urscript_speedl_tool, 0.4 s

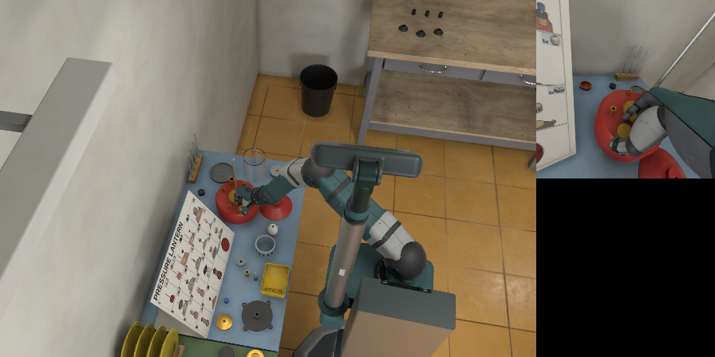R -112 1674 1056, -25 96 -13, -46 0 89, 25, tips 15 19 124, 15 74 125, 6 44 74. Base. Camera 1763, 0 81 58, 100 0 0

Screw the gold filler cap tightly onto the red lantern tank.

speedl(in_tool([-0.002, -0.001, -0.001, 0.10, -0.42, -0.54]), a=5)
rq_move(188)
set_thumb([0.000, 0.000, 0.000])
set_index([0.000, 0.000, 0.000])
set_middle([0.000, 0.000, 0.000])
set_base([0.000, 0.000, 0.000])
